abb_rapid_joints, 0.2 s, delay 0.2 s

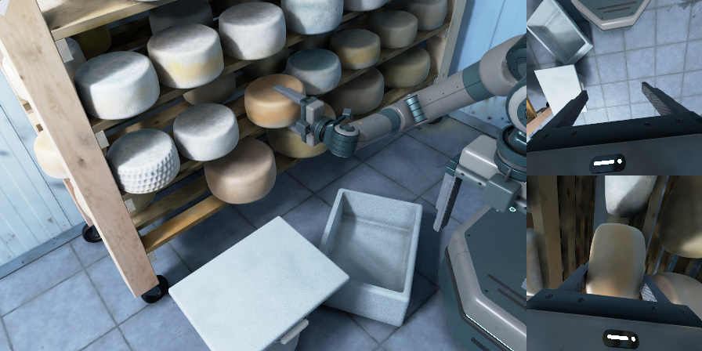R joints -17 42 19 117 -44 -95 -15, 345 -786 576, 1 -100 -1, 0 1 -100, 91. L joints 109 7 -86 88 109 -96 83, 550 -70 753, 0 0 -100, 0 100 0, 128. Torso joints 310. Camera 1007 44 1271, -42 -60 -68, -78 62 -7
T_ROB_R: MoveAbsJ [-16.7,41.8,18.7,117.0,-44.5,-95.0,-15.2], vmax, fine, tool0;
T_ROB_R: g_MoveTo 90.6;
T_ROB_L: MoveAbsJ [108.9,7.2,-86.2,88.5,108.7,-96.4,83.0], vmax, fine, tool0;
T_ROB_L: g_MoveTo 128.0;
Set_torso [310.3];

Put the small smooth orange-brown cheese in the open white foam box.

T_ROB_R: MoveAbsJ [-16.6,43.1,19.3,119.0,-45.4,-96.1,-16.8], vmax, fine, tool0;
T_ROB_R: g_MoveTo 80.5;
T_ROB_L: MoveAbsJ [108.9,7.5,-86.1,89.0,108.6,-96.2,83.2], vmax, fine, tool0;
Set_torso [311.4];
